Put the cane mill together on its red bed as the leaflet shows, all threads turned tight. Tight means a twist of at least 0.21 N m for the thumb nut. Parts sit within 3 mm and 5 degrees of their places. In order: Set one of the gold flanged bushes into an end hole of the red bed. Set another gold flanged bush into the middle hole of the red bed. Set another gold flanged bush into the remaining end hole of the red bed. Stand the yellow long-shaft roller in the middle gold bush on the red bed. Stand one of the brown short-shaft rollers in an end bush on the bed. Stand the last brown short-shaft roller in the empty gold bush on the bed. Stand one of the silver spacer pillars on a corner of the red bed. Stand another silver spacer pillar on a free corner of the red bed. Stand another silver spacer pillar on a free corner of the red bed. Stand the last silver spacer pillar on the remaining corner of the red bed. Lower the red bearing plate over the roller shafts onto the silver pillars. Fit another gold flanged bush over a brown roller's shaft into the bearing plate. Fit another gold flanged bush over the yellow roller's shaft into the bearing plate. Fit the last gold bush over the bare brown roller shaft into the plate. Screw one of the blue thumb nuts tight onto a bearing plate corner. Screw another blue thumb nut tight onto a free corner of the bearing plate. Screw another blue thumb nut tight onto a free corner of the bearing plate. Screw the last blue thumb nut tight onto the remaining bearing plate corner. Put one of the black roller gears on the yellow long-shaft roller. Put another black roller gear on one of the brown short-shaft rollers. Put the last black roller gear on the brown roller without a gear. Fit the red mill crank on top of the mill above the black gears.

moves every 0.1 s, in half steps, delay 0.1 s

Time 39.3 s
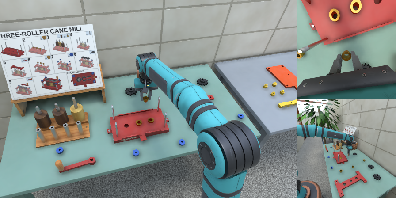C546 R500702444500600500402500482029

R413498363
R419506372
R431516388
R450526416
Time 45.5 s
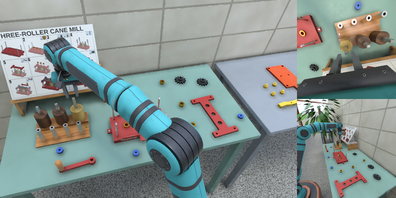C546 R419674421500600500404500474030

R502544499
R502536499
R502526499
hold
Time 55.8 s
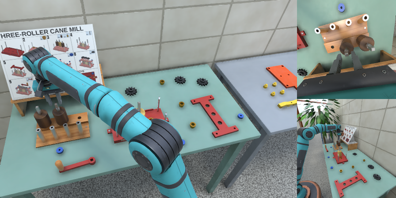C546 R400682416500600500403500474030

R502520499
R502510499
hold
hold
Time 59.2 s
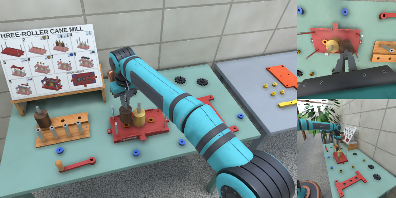C546 R479675411500600500414500450011

R501502498
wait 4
R499496497
hold
hold
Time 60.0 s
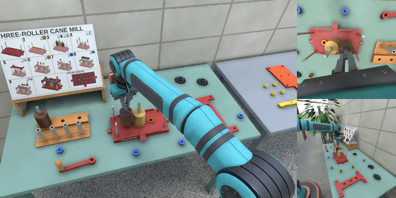C546 R479677410500600500414500450011

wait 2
R499498497
R499502497
R499506497
R499508497
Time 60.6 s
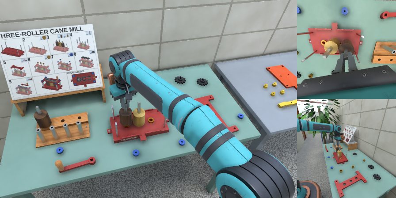C546 R479678410500600500414500450011

R501508498
R501508498
R501508498
R501508498
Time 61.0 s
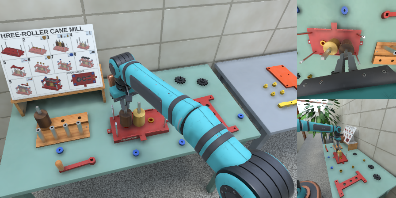C546 R479680410500600500414500450011

R501510498
R501510498
R501510498
R501508498
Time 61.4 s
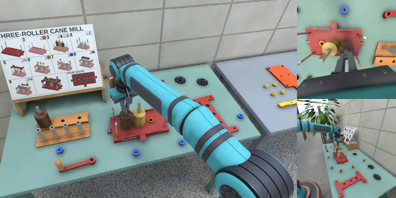C546 R479682410500600500414500450011

hold
hold
hold
R501498498500500500511
hold
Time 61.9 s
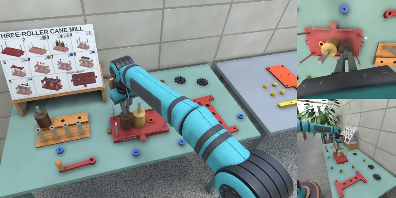C546 R479684410500600500414500450011

hold
hold
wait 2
R501476498
R498454499
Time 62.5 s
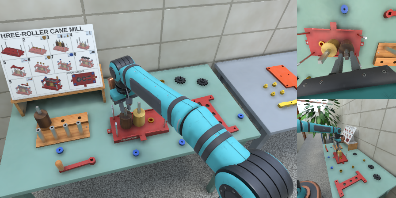C546 R479684410500600500414500450022

R485440498
R464442498500502500500
R425454498500504500500
R388466498500508500508
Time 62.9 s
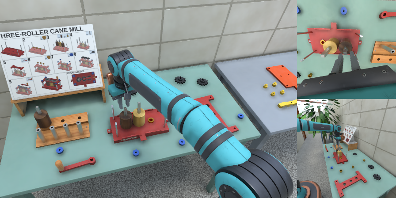C546 R477676410500600500413500450022

R360478499500510500500
R345486499500512500500
R340494498500514500500
R337498497500514500500
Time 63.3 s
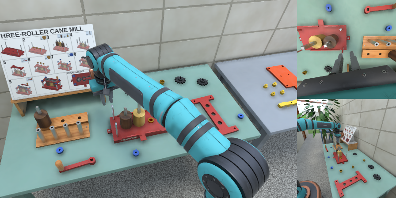C546 R456672411500600500411500454022

R336500498500516500500
R338502498499516502500
R337504498499516502500
R338504499501516503500
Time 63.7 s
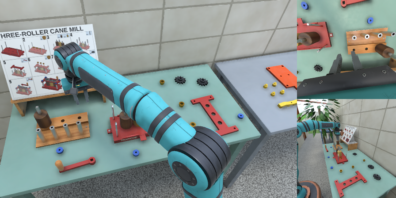C546 R430672410501600500407501462030

R337506500501514503500
R341508498500512500500
R349512498500510500500
R364518499500508500500
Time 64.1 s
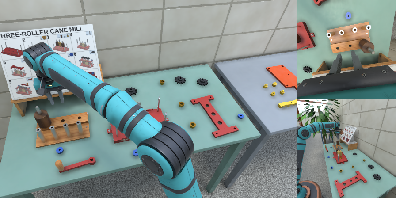C546 R403673410500600500405501470030

R394524499
R425526499
R458520501
hold
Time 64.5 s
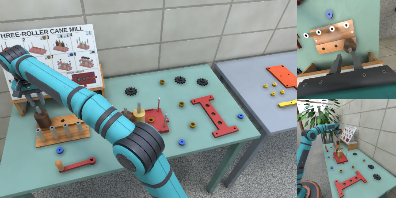C546 R383677410501600500404501473030

R496502499499500502500
hold
hold
hold
hold
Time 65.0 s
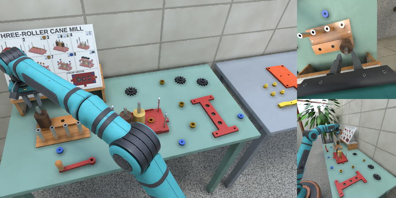C546 R380678410500600500404500473030

hold
R504496501
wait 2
R506508502500504500500
R506520502500506500500
R506532502500508500500
R504534501
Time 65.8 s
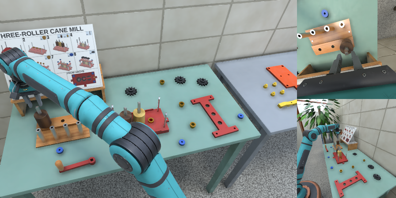C546 R381680411500600500403500475030

R504528501
R504520501
hold
hold
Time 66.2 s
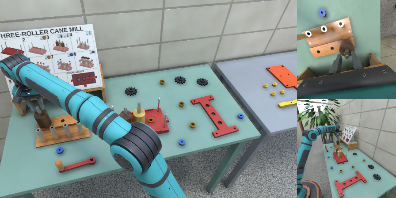C546 R381685411500600500403500477030

hold
R502498499500500500470
hold
hold
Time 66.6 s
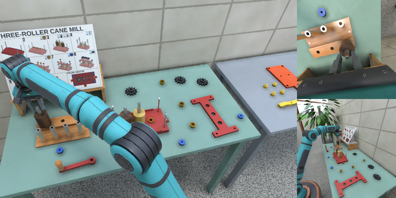C546 R381686411500600500403500477019

hold
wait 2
R504472501
R504444501
R512412501
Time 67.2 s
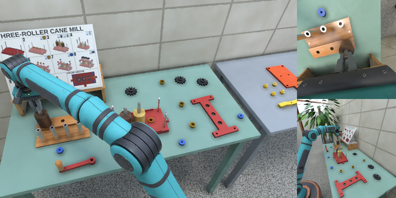C546 R381686411500600500403500477011

R523392499
R543382502500498500500
R563382503500496502500
R587392506500494502500
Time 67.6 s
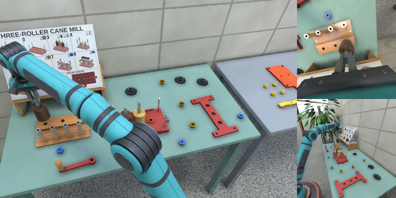C546 R384671411501600500403501477011

R606404505500492502500
R626416507500492500500
R641428508500492500500
R655438510502492501500
